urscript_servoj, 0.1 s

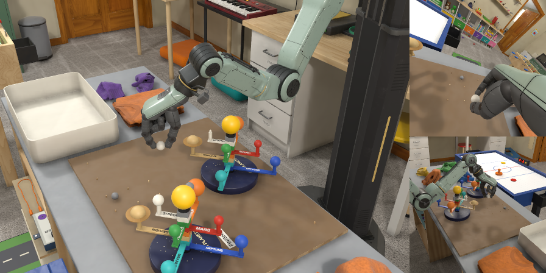R joints -32 28 95 -22 -92 31, 659 285 910, 1 0 -100, 99 -10 1, 9, tips 20 38 148, 21 77 150, 8 54 75, -14 51 67. Torso joints 609. Base. Camera 691 1274 1543, -13 -84 -53, -99 16 0
servoj([-0.5508, 0.4909, 1.6616, -0.3787, -1.6021, 0.5334])
rq_move(235)
set_thumb([0.020, 0.038, 0.148])
set_index([0.021, 0.077, 0.150])
set_middle([0.008, 0.054, 0.075])
set_ring([-0.014, 0.051, 0.067])
set_torso([0.609])
set_base([0.000, 0.000, 0.0000])

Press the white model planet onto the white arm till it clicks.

servoj([-0.5306, 0.4269, 1.8642, -0.2501, -1.6844, 0.3174])
rq_move(255)
set_thumb([0.021, 0.045, 0.146])
set_index([0.022, 0.069, 0.148])
set_middle([0.008, 0.054, 0.076])
set_ring([-0.013, 0.051, 0.068])
set_base([0.000, 0.000, 0.0003])
